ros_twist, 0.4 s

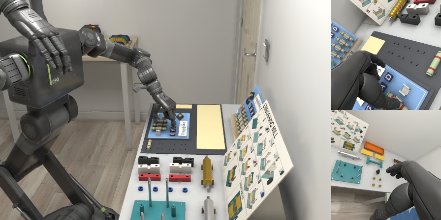R 425 -408 526, -1 0 -100, 100 0 -1, 96, tips 15 -12 123, 21 106 124, 4 106 125, -13 107 122, -28 104 102. L 413 218 56, -3 -4 -100, -99 13 3, 55, tips 15 1 124, 15 -94 125, 6 -44 74, -10 -41 66, -21 -39 60. Base. Camera 1080 -1048 818, -42 80 -44, 89 45 -2

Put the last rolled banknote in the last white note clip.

right_twist: {linear: {x: 0.000, y: 0.000, z: 0.000}, angular: {x: 0.00, y: 0.00, z: 0.00}}
right_gripper: {position: 0.096}
right_thumb: {thumb_x: 0.000, thumb_y: 0.000, thumb_z: 0.000}
right_index: {index_x: 0.000, index_y: 0.000, index_z: 0.000}
right_middle: {middle_x: 0.000, middle_y: 0.000, middle_z: 0.000}
right_ring: {ring_x: 0.000, ring_y: 0.000, ring_z: 0.000}
right_little: {little_x: 0.000, little_y: 0.000, little_z: 0.000}
left_twist: {linear: {x: -0.016, y: -0.096, z: -0.002}, angular: {x: -0.05, y: 0.02, z: -0.73}}
left_gripper: {position: 0.054}
left_thumb: {thumb_x: 0.000, thumb_y: 0.000, thumb_z: 0.000}
left_index: {index_x: 0.000, index_y: 0.000, index_z: 0.000}
left_middle: {middle_x: 0.000, middle_y: 0.000, middle_z: 0.000}
left_ring: {ring_x: 0.000, ring_y: 0.000, ring_z: 0.000}
left_little: {little_x: 0.000, little_y: 0.000, little_z: 0.000}
cmd_vel: {linear: {x: 0.000, y: 0.000}, angular: {z: 0.000}}
